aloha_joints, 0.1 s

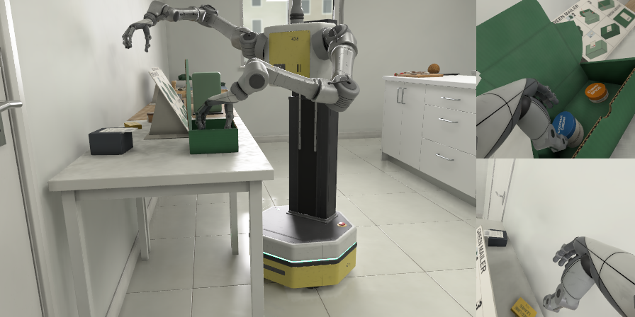R joints 55 123 -51 119 96 -38 38, 533 -556 1171, 22 10 -97, 96 -17 20, 71, tips 12 8 134, 25 94 135, 7 94 135, -11 95 131. L joints 49 32 -31 87 76 -64 -28, 734 81 874, 10 -23 -97, -37 90 -25, 67, tips 12 -9 134, 25 -92 136, 7 -92 135, -11 -93 131. Torso joints 672. Base. Camera 1721 995 1096, -75 -62 -24, -63 78 -3
[0.849, 0.556, -0.548, 1.510, 1.327, -1.114, -0.485, 0.65, 0.012, -0.009, 0.134, 0.025, -0.092, 0.136, 0.007, -0.092, 0.135, -0.011, -0.093, 0.131, 0.958, 2.149, -0.899, 2.080, 1.671, -0.668, 0.667, 0.68, 0.012, 0.008, 0.134, 0.025, 0.094, 0.135, 0.007, 0.094, 0.135, -0.011, 0.095, 0.131, 0.672, 0.000, 0.000, 0.000]

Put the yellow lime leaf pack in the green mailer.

[0.888, 0.577, -0.531, 1.542, 1.344, -1.156, -0.436, 0.65, 0.012, -0.009, 0.134, 0.025, -0.093, 0.136, 0.007, -0.092, 0.135, -0.011, -0.093, 0.131, 0.886, 2.151, -1.013, 2.095, 1.555, -0.475, 0.771, 0.67, 0.012, 0.008, 0.134, 0.025, 0.095, 0.135, 0.007, 0.094, 0.135, -0.011, 0.095, 0.131, 0.672, 0.000, 0.000, 0.000]
